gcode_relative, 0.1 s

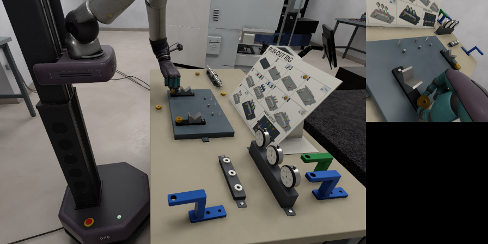R 401 -16 915, 1 -1 -100, 35 -94 1, 13, tips 16 27 125, 16 64 126, 6 45 75, -9 41 67, -20 39 60. Base. Camera 236 -910 1331, 20 81 -55, 98 -21 4

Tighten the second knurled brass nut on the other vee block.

G91 G1 X0.0 Y0.0 Z0.0 A0.0 B0.0 C0.0 S18.1
M100 (thumb) 0.2 -1.1 0.0
M100 (index) 0.0 1.8 0.3
